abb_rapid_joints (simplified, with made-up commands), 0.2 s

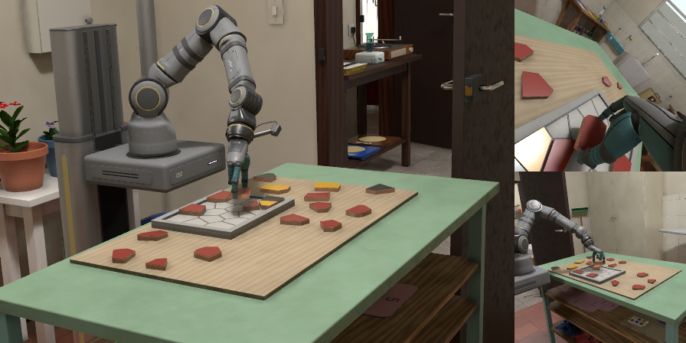R joints -34 43 -59 111 4 26 64, 465 -198 74, 1 -1 -100, 22 -98 1, 38, tips 13 4 105, 13 71 105, 5 38 53. Torso joints 526. Base. Camera 1457 -1722 552, -51 83 -23, 86 52 -4
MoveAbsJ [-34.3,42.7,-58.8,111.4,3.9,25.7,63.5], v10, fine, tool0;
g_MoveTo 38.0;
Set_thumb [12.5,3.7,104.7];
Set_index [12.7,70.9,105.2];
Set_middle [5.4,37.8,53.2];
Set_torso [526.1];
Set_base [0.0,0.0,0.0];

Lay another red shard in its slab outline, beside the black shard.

MoveAbsJ [-49.3,50.3,-64.1,110.4,8.6,41.8,83.1], v300, fine, tool0;
g_MoveTo 23.0;
Set_thumb [13.2,16.2,104.2];
Set_index [13.6,58.9,104.2];
Set_middle [5.5,37.3,53.4];
Set_base [0.0,-0.1,0.0];
